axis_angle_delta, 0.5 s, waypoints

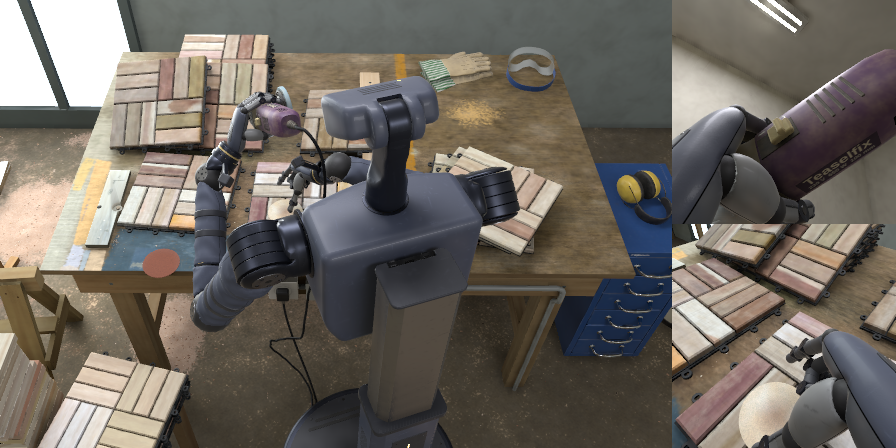R 557 63 91, -1 53 -85, 100 0 -1, 63, tips 15 -6 124, 15 100 125, 6 43 74, -10 40 66, -22 39 60. L 499 76 426, 5 -99 10, -40 -11 -91, 43, tips 18 -8 125, 20 -69 124, 4 -63 124, -12 -67 121, -27 -75 109. Base. Camera -664 339 1380, 63 -22 -75, -32 -95 1

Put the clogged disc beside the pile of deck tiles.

right position: 0.1 -0.1 -5.5; gripper: 4.8; thumb: 0.0 1.0 0.1; index: 0.0 -1.1 0.2; middle: 0.0 0.0 -0.4; ring: 0.0 0.0 -0.4; little: 0.1 0.0 -0.4
left position: -0.2 -0.1 0.3; rotation: 0.62 0.79 0.01 0.8; gripper: 2.8; thumb: 0.4 -2.7 -0.2; index: 0.1 1.0 -0.2; middle: 0.0 0.6 -0.2; ring: 0.0 0.2 0.0; little: 0.0 0.3 0.0
base: 0.0 0.0 0.0
